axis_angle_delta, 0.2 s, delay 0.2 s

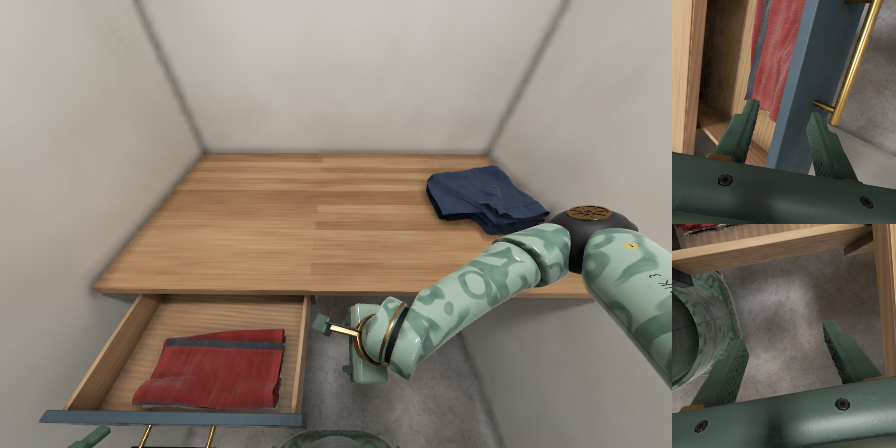R 307 -25 832, 22 26 -94, 97 0 22, 70. L 154 376 820, 71 -18 -68, -69 0 -73, 45. Base. Head 0 46. Camera 167 1 1325, 70 0 -72, 0 -100 0

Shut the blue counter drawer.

right position: 0.5 -7.0 -1.6; rotation: -0.16 -0.97 -0.16 2.8
left position: -2.6 -3.6 -3.7; rotation: 0.20 -0.94 0.26 15.8
base: 0.0 0.0 0.0
